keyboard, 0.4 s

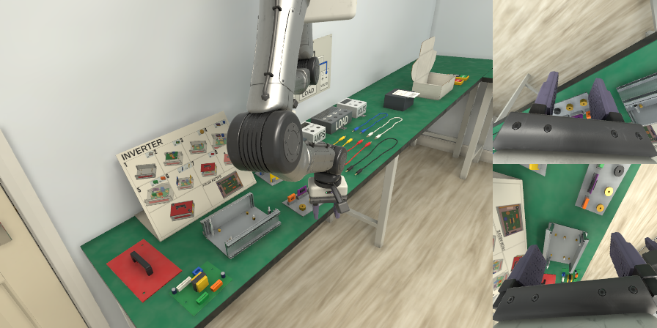R 58 460 871, 0 100 0, 92 0 -38, 94. L 165 588 683, 0 100 0, -100 0 4, 46. Base. Camera 694, -5 52 86, 100 10 0

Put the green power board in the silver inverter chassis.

B 73 94 -13.7
